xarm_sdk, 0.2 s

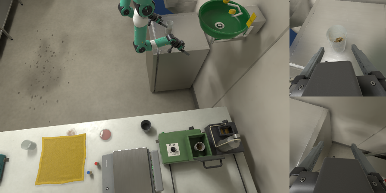R 364 -142 167, 67 10 -74, 16 -99 0, 80. L 280 270 102, 70 18 -69, 24 -97 0, 80. Base. Camera -143 -1033 1273, 7 43 -90, 98 -17 0
right.set_servo_cartesian([364.3, -142.0, 167.4, 179.8, -42.4, 9.1])
right.set_gripper_position(850)
left.set_servo_cartesian([280.0, 270.2, 101.7, 180.0, -46.0, 14.1])
left.set_gripper_position(850)
base.move(0.0, 0.0, 0.0)

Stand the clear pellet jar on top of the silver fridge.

finish()
